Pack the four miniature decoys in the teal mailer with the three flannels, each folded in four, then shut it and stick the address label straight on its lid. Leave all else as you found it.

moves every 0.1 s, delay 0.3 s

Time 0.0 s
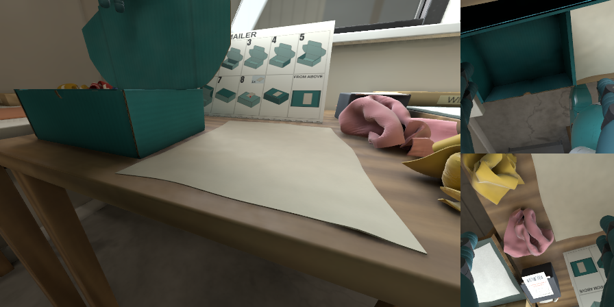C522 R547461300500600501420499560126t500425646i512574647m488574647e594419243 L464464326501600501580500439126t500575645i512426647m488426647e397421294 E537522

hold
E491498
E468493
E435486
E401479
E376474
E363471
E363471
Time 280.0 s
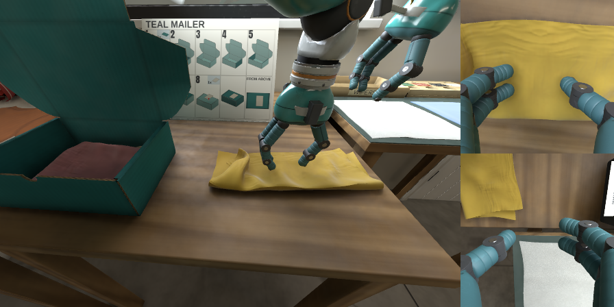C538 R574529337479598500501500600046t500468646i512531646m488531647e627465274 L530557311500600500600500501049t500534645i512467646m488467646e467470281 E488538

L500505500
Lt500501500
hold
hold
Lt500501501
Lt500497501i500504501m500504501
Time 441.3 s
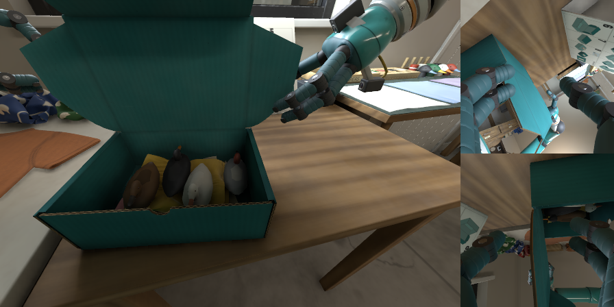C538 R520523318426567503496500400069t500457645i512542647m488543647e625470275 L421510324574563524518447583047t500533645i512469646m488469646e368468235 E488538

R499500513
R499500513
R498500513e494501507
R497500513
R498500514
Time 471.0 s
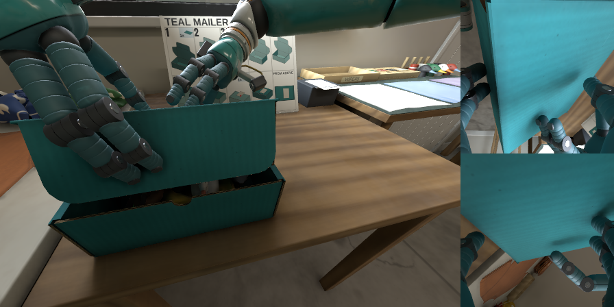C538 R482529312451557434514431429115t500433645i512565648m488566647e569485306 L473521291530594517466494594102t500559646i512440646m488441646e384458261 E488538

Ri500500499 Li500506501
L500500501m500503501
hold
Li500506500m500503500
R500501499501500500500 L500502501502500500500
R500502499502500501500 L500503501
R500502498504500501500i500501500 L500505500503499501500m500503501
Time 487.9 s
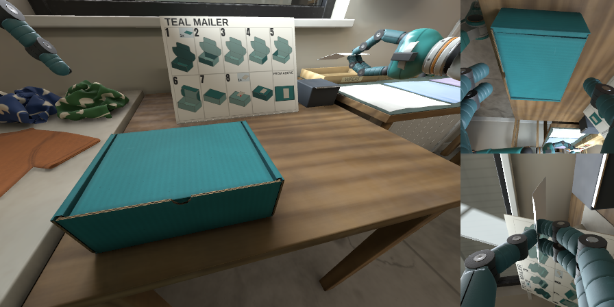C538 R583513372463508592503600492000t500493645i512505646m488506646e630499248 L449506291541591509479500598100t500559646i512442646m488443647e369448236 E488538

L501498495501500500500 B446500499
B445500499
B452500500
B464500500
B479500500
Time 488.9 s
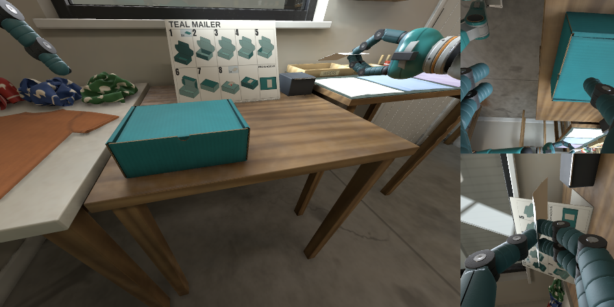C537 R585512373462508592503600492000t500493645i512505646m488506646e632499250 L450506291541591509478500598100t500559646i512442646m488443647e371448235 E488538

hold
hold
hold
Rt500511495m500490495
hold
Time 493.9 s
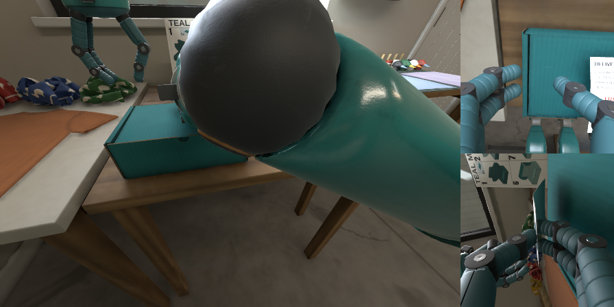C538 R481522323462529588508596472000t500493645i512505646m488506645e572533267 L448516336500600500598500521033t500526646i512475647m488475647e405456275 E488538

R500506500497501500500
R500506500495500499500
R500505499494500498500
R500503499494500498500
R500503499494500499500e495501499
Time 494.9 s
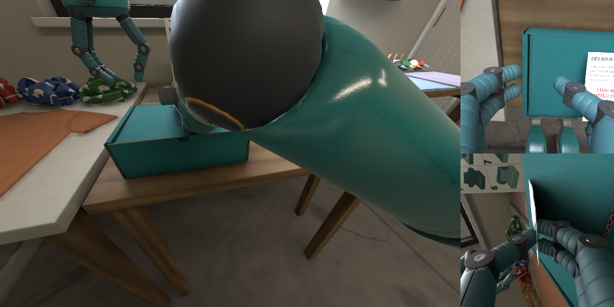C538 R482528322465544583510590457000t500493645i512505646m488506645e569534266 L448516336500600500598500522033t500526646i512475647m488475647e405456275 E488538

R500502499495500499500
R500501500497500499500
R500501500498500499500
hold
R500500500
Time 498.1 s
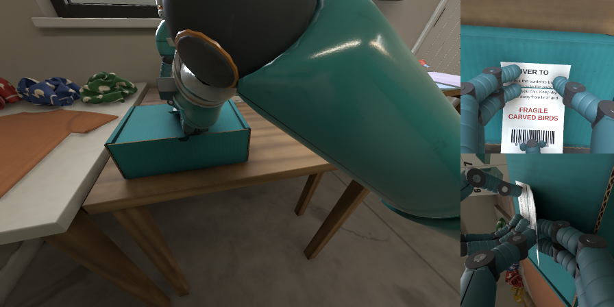C537 R482529322467554577513584447000t500493645i512505646m488506646e566533268 L478532342501600500597499522033t500525645i512475646m488475647e431466284 E488538

R500499501t500499500i500499500m500499500 L499504500i500500501
R500497502t500498500i500502500m500502500 L499503500t500501501m500499500
R499497502t500497500i500503500m500503500
R499497502t500497500i500504500m500505500
R500497502t500493500i500509500m500509501 Lt500502501
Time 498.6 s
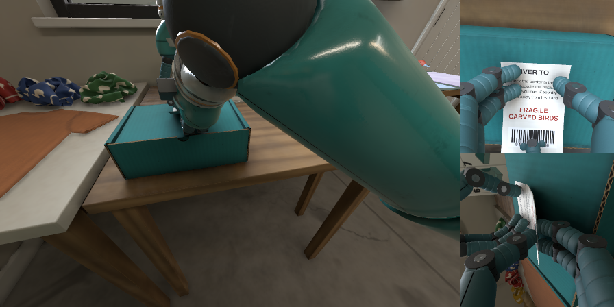C537 R482529322467554577513584447000t500492646i512506647m488506646e566533268 L478532342500600500597500522033t500526645i512475646m488476647e431466284 E488538

R500497502m500511501 L499503500
R500498501t500495500m500510501
R500499498m500508500
R501499496m500506500
R502499492 Lt500502500
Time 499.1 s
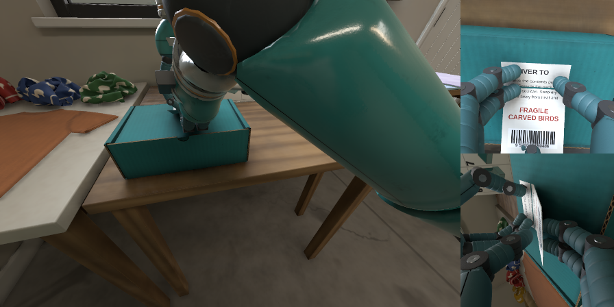C537 R482528322467554577513584447011t500486646i512514647m488513646e566532269 L478532342500600500597500522034t500526646i512475647m488475647e430466284 E488538

R503498489i500498499m500498500 Li500499501
R504498487i500497498m500495500
R505498487
R506498487i500497498 L499503500500499501500
R506498489m500498500
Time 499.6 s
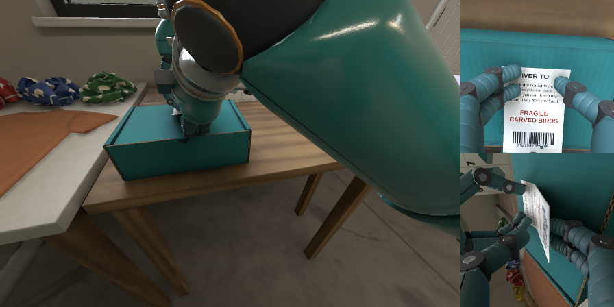C538 R482527320467554577513584447020t500483646i512518648m488521646e566533268 L478532342501600500597499522034t500527645i512476647m488475647e430466284 E488538

R506499492 L499503500500500500500t500499500i500498500
R505499494 Li500497500
hold
hold
hold
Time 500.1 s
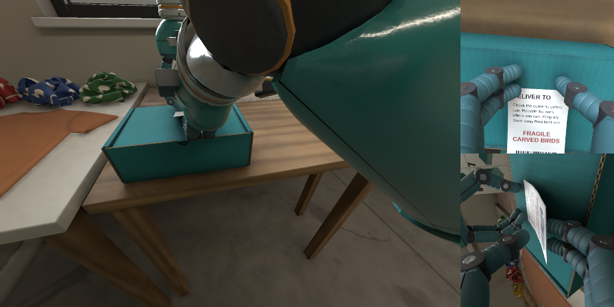C537 R485526314466554577513584447016t500483646i512515646m488516647e568534266 L478532342500600500597500523035t500527645i512476647m488475646e431466284 E488538

Ri500500501
hold
hold
Lt500499501i500497501
Ri500501500
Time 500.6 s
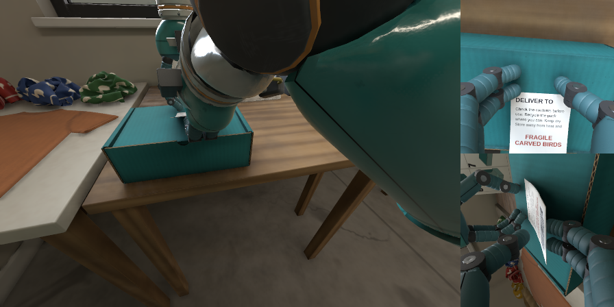C537 R486526313467554577513584447016t500483646i512515646m488516647e568534266 L478532342500600501597499523035t500527645i512475646m488475647e430466284 E488538

hold
Lt500499500i500498501
hold
Rt500501500
Rt500506500m500495500 L498502500
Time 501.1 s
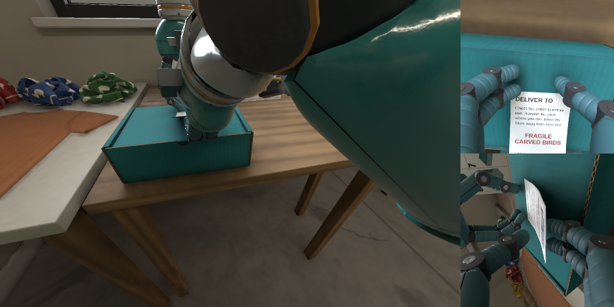C537 R486526313467554577513584447016t500483646i512516647m488516647e568534266 L478532342501600501597499523035t500526646i512474647m488475647e430466284 E488538

L498500500
R500500499t500506500m500495500 L499497500i500499500
R500500498t500506500m500495500 L499493501
R501500497t500506500m500495500 L499488501i500501499
R501500497m500495500 L497486501t500500499
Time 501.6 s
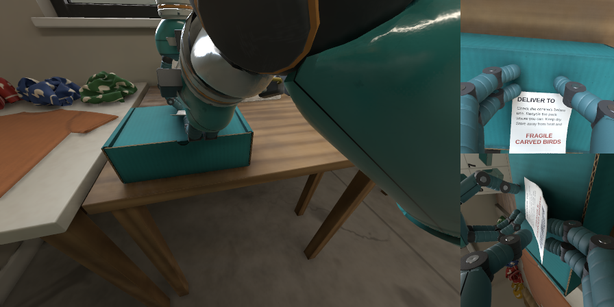C537 R486526313467554577513584447011t500487646i512516647m488513647e568534266 L478531342500600500597500523035t500526646i512474647m488475647e430466284 E488538

R501501497m500495500 L497487502i500501500
R500501498t500502498i500497499m500499499 L496489502t500501500
R500500499t500505497i500495498m500497498 L497493501
Rt500509495i500492497m500495496 L499497500
Rt500508496i500494498m500494497
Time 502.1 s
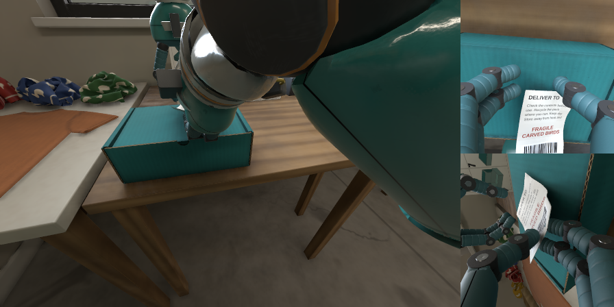C537 R486526312467554577513584447000t500494646i512516647m488507647e568534265 L476526342500600500597500523034t500526645i512474646m488475647e430462284 E488538

hold
hold
R500500500501499500500
R500499500502499499500
R500498500503498497500e500499501
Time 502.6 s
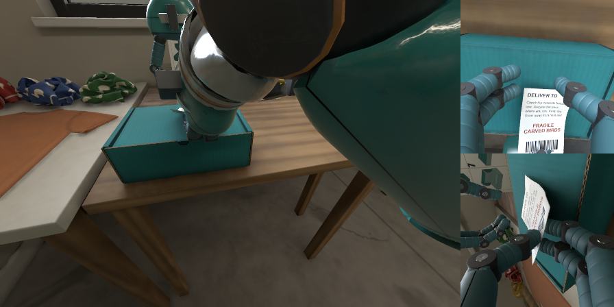C538 R486526312467554577513584447000t500496644i512513645m488507646e568534265 L476524343500600500597500523035t500527646i512475647m488475647e429461284 E488538

R499497500504497495500 L500500500
R498497500505497495500
R499497501506497495500
R499497501506496495500
R499497501506496495500
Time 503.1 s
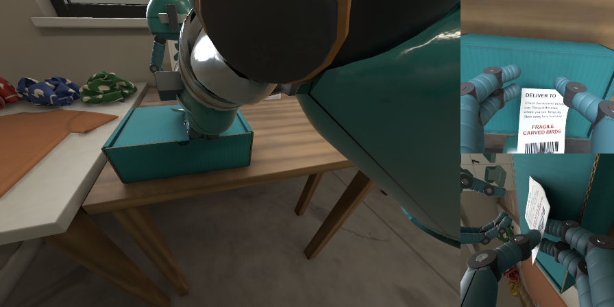C538 R486525312466552578518585451000t500496644i512513645m488507646e569534266 L476524343500600500597500523035t500527646i512475647m488475647e429461284 E488538

R499497502506497495500
R498497504506498496500
R497497506506498497500
R496498507506499499500
R496499508505499500500
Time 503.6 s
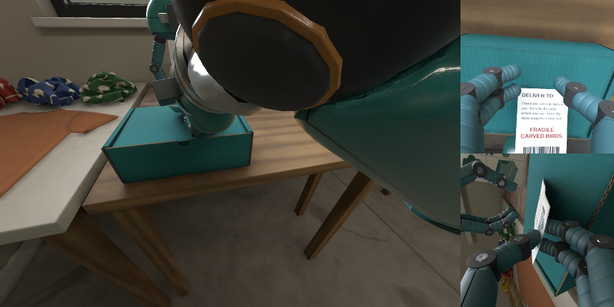C538 R485523312466547582529588462000t500496644i512513645m488507646e570532270 L476524343500600500597500523035t500527646i512475647m488475647e429461284 E488538

R496499508504500501500
R497499508504500501500
R497500507504500501500
R497500505503500501500
R498499504502500501500
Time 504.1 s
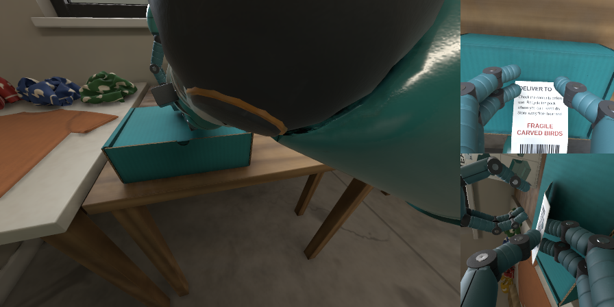C538 R483521316465539585531591471000t500496644i512513645m488507646e571530272 L476524343500600500597500523035t500527646i512475647m488475647e429461284 E488538

R499500502501500500500
R500500501
hold
hold
hold
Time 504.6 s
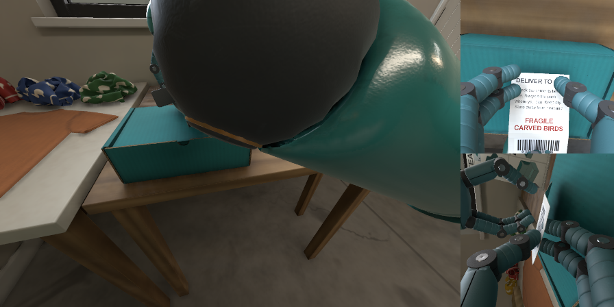C538 R482521319465534587530592476000t500496644i512513645m488507646e571529273 L476524343500600500597500523035t500527646i512475647m488475647e429461284 E488538

hold
hold
R500500499
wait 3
R500501500
R500503501500501499500
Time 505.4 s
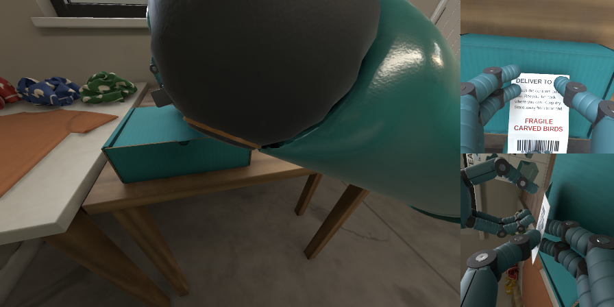C538 R482521319465534587530592476000t500496644i512513645m488507646e571529273 L476524343500600500597500523035t500527646i512475647m488475647e429461284 E488538

R500505501499501498500
R500506501498501498500
R500505500496501499500
R500505500495500499500
R500504499495500498500
R501503499494500498500
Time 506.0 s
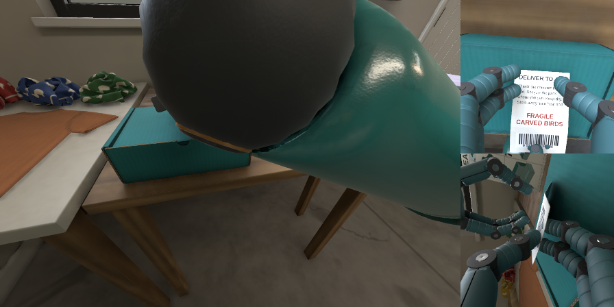C538 R482523319467537587532591473000t500496644i512513645m488507646e571530273 L476524343500600500597500523035t500527646i512475647m488475647e429461284 E488538

R500503499493500499500t500506498m500493497
R500503499494500499500
R500502499494500499500
R500502499494500498500
R500502500493500498500
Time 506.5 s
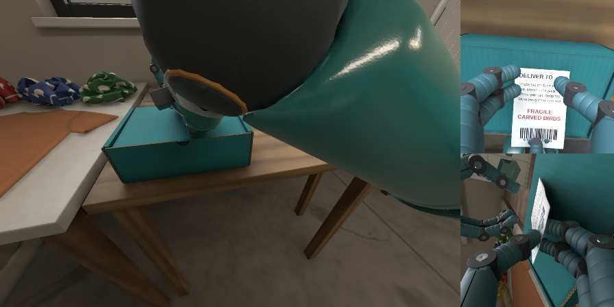C538 R482526318468547582534587463000t500496644i512513645m488507646e569530273 L476524343500600500597500523035t500527646i512475647m488475647e429461284 E488538

R500502500494500499500
R500502500494500499500 L501501499
R500502500495500499500 L502502497
R500501500496500499500 L503504495
R500501500497500499500 L503504494
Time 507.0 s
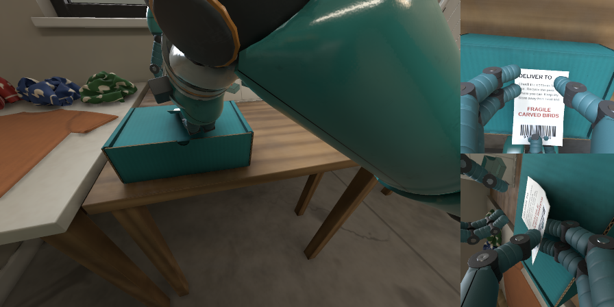C538 R482527318469557576536581454000t500496645i512513646m488507646e566529274 L476524343500600500597500523035t500527646i512475647m488475647e429461284 E488538

L504504494500501500500
L504505494
L504506494
L503506495
L502507497
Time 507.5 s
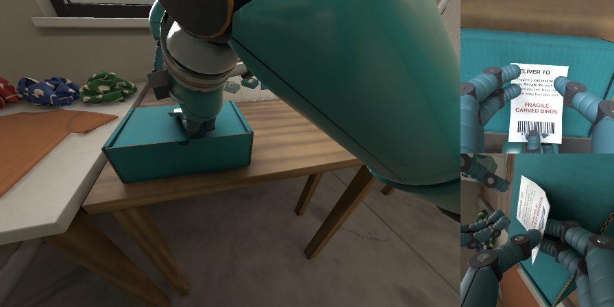C538 R482528318470562573537578449000t500496645i512513646m488507646e565528275 L478526340500600500598500522035t500527646i512475647m488475647e428462284 E488538

L501507499
L501506500500501500500
L500504500
L500504499
L500504500
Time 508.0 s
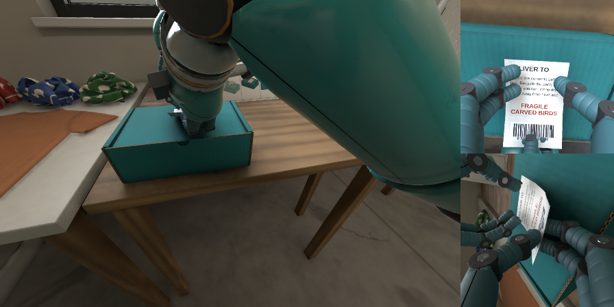C538 R482528318470562573537578449000t500496645i512513646m488507646e565529275 L479529338500600500598500522035t500527646i512475647m488475647e428464283 E488538

L500504500
L500504500
L500503500
L500503500
hold
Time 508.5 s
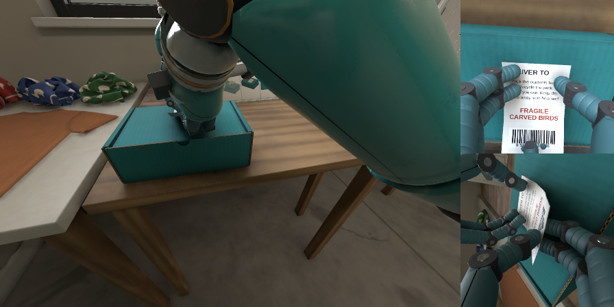C538 R482528318470562573537578449000t500496645i512513646m488507646e565529275 L479531338500600500598500521035t500527646i512475647m488475647e428465283 E488538

hold
Rt500503498i500497499m500496498 Li500501500
Rt500499500i500499500m500499500
Rt500498500i500502500m500502500
Rt500497500i500503500m500503500
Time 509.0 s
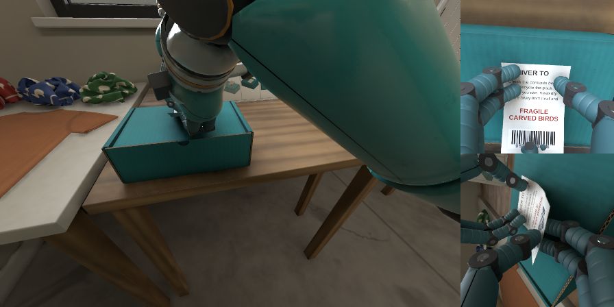C537 R482528318470562573537578449000t500496645i512513646m488507646e565529275 L479532338500600500598500521035t500526646i512474647m488475647e428465283 E488538

Rt500496500i500504500m500505500
Rt500491500i500506500m500507500
Rt500491500i500506500m500508500 Lt500499500
Rm500508501
Rt500496501i500503501m500506501 Li500502500
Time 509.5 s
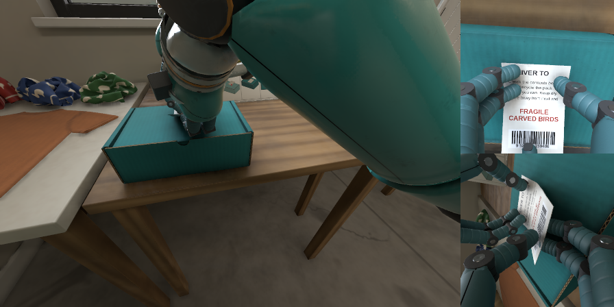C537 R482528318470562573537578449004t500492645i512517646m488510646e565529275 L479532338500600500598500521035t500526646i512474647m488475647e428465283 E488538

Rm500504501
hold
hold
Rm500501500
hold
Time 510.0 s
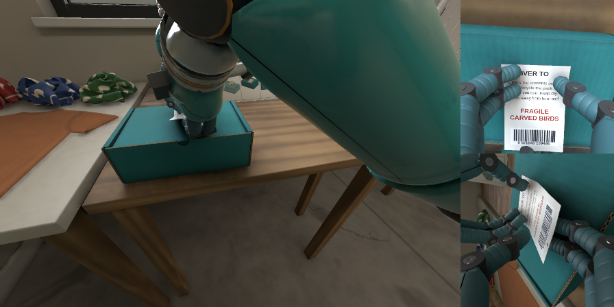C537 R482528318470562573537578450020t500483646i512523647m488518647e564529275 L479532338500600501598500521034t500526646i512475647m488475647e428465283 E488538

Rm500499500 Li500501500
hold
hold
R500499500i500499500m500499500
R501499499i500497500
R501498497i500495500m500499500 Lt500500499
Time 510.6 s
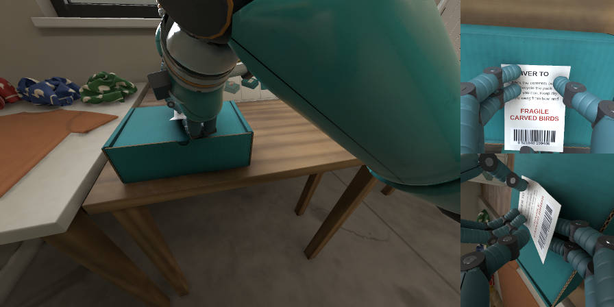C537 R482528318470562573537578449020t500483646i512523647m488518647e565529275 L479532338500600501598500521034t500526646i512475647m488475647e428465283 E488538

R501498495 Li500500499
R502497493i500496499m500499499e499503496
R502497492i500496499 Lt500501500i500499500
R503497492m500499500 Lt500501501
R504497492i500497499 L499502500t500499501i500500501m500501500
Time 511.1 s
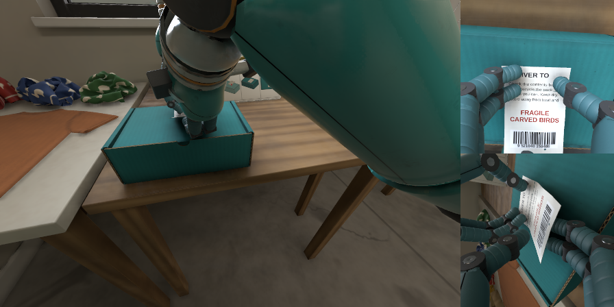C538 R483527317470561573537578450018t500483646i512519647m488516647e565529275 L479532338500600500598500521033t500526645i512476646m488475646e428465283 E488538

R505497493 Lt500496499i500503499m500504499
R505497494 Lt500493499i500506499m500506499
Lt500495499i500504499m500504499
R501500499 Lt500498500i500501500m500501500
Ri500499500 Lt500506502i500496501m500495501
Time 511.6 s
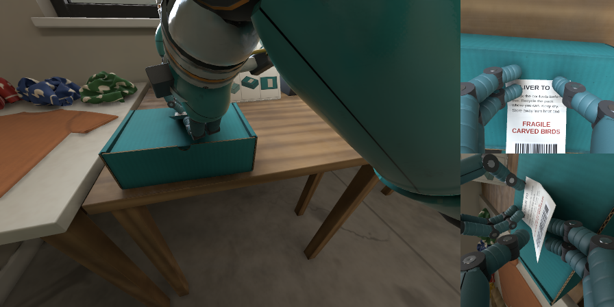C538 R485525313470561573537578450016t500483646i512517647m488515647e565530273 L479532338500600500598500521030t500524644i512477646m488477646e428465283 E488538

Lt500508502i500495501
Lt500509502i500494501
R499500500 Lt500508502i500495501
R499500499 Lt500507502
R498500499
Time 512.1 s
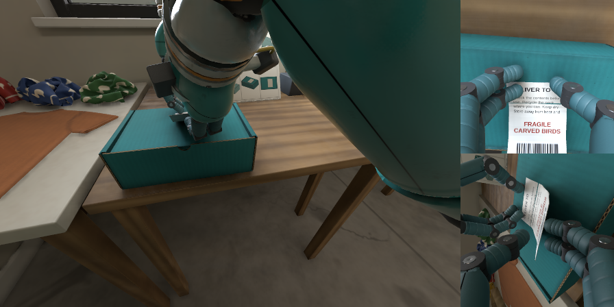C537 R485525313470562573537578450015t500483646i512515646m488515647e565530273 L479532338500600500598500521029t500523645i512477646m488476646e428466283 E488538

R498500499 Lt500506501i500498501
R498500499 Lt500506501i500499501
hold
R499500500 Li500500501
Lt500503501
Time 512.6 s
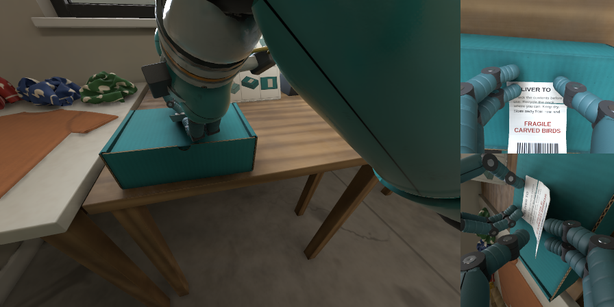C537 R484525312470562573537578449015t500483646i512515646m488515647e564530273 L479532338500600500598500521035t500527645i512473647m488475646e428466283 E488538

hold
Lt500502501i500501500
R500500500 Lt500501501
R501499498
R501498495 Lt500497499i500503499m500501500
R501497494 Lt500493498i500506498m500504499
R502497494
R501498496 Lt500499500i500499500m500499500
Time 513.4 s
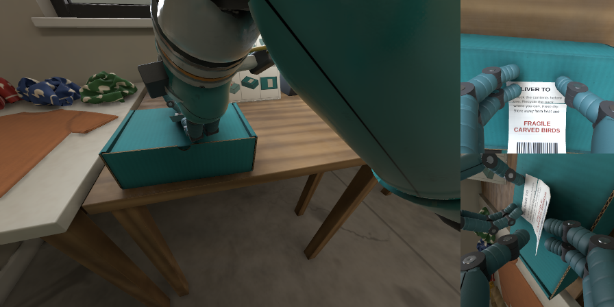C537 R484525311470562573537578450015t500483646i512515646m488515647e564530273 L479531338500600501598500521037t500528646i512474647m488475646e428465283 E488538

Lt500502501i500497501
Lm500497501
Lt500503501
R501500501t500496500i500504500m500504500 Lt500503501
R505499502502500502500t500488500i500513500m500512500 L500500500t500504501i500497500
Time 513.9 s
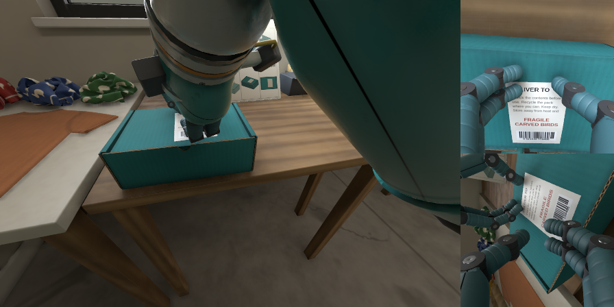C537 R485524309470561573537578450015t500483646i512515646m488515647e563530273 L479532338500600500598499521031t500524645i512477646m488476646e428466283 E488538

R511498504503501503500t500480500i500521500m500520500 L500498500500499500500i500497501
R517497506505501504500t500475499i500524500m500524500 L501495498500498500500i500499500
R522496508506501505500t500473500i500528500m500528500e530502491 L502492496t500501500
R524496508506501506500t500474500i500528500m500529500 L503494492500499500500t500499500e497492500
R524496509506502506500t500479500i500523500m500523500 L504497488t500498500
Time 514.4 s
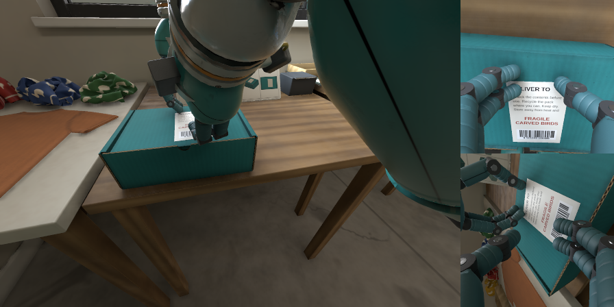C538 R488523310469558575534580452042t500469646i512529647m488528647e566530272 L479531338500600500598500522036t500527646i512474647m488475646e428465283 E488538

R523496511506502505500m500514499 L503501489500499500500
R522498513505501504500t500493499 L502507491
R522498515505501504500 L501507496
R521499516504501504500 L500506499
R521499516504501504500 L500505500
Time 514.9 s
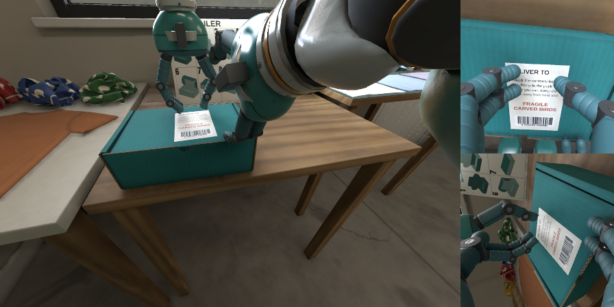C537 R500521315466546582525588460107t500438646i512562647m488561647e584530268 L480530333500600500597500524034t500526646i512475646m488475646e425463283 E488538

R520499517504501503500 L500504500
R521499517504501503500 L500503500
R521500517503500503500
R520500517503500503500 Lt500501500
R520499518503501503500
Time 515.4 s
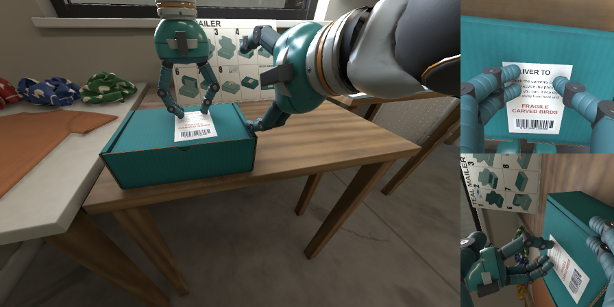C537 R511519324464538586519593467110t500436645i512563647m488562647e600525264 L481532333501600501597499524034t500526646i512475646m488475646e425464283 E488538

R519499519503501502500 L499500500i500501500
R519500519502501502500e515491493 L500498499
R518500519502500502500 L501494497t500501500
R519500519502500502500 L502491494
R518500519502501501500 L503493486
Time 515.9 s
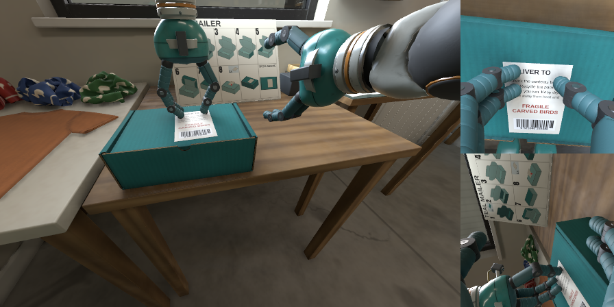C537 R522519334463531588514595472110t500436645i512563647m488563647e612518260 L480532333501600500597499524034t500526645i512475646m488475646e425464283 E488538

R518501519502501501500 L505497479
R516500517 L504503481t500499500
R515500515501500501500 L504507488
R511500512 L502507494
R508501508501500501500 L501506498
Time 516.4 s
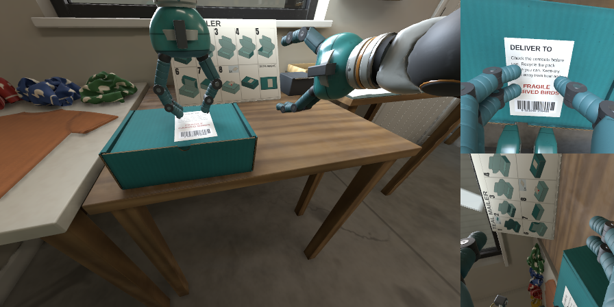C538 R532519344463527589511596475110t500436645i512563647m488563647e619513258 L482529326500600501597499524034t500527645i512475646m488475646e422462282 E488538

R504500504 L499505500
L500505500
hold
Lt500501500
hold
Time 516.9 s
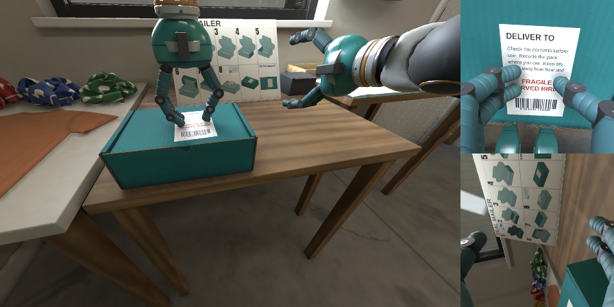C538 R536519349463525589510597476110t500436645i512563647m488563647e622510257 L483532323500600500597499524033t500526645i512475646m488475646e421464281 E488538

hold
Li500500501
Lt500501501
hold
R500500501
hold
L500503500
L500504500t500502500
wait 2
L500501500t500502501
L500498499i500499501
L500495497
L501492494i500499500
L504493487t500499499i500500499
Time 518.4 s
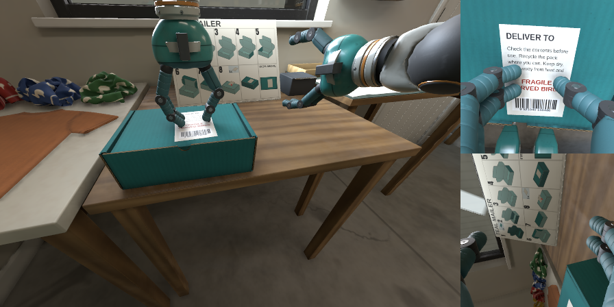C537 R536519349463526589510597476110t500436645i512563647m488563647e621510257 L483532324500600501597500524034t500526645i512475647m488475646e421464282 E488538

L506497480
L505502482
L503506488t500499500
L501508494
L500507499
